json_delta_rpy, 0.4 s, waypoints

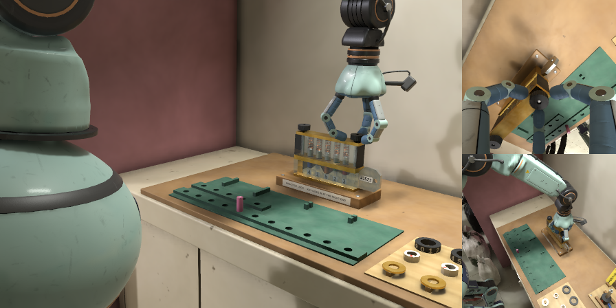R 556 -89 123, -1 1 -100, -98 -18 1, 36, tips 0 -26 133, 23 12 132, -23 13 133. Base. Camera -265 -565 341, 68 68 -26, 71 -70 1

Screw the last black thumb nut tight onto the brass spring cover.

{"arm": {"position": {"x": -18.8, "y": 0.0, "z": 44.3}, "rotation": {"roll": 0.0, "pitch": 0.0, "yaw": 0.3}, "grip": 0.41, "thumb": {"thumb_x": 0.0, "thumb_y": -11.6, "thumb_z": 6.7}, "index": {"index_x": 9.8, "index_y": 5.9, "index_z": 6.7}, "middle": {"middle_x": -9.7, "middle_y": 5.9, "middle_z": 6.7}}, "base": {"forward": -0.4, "left": 0.1, "turn_left": 0.0}}
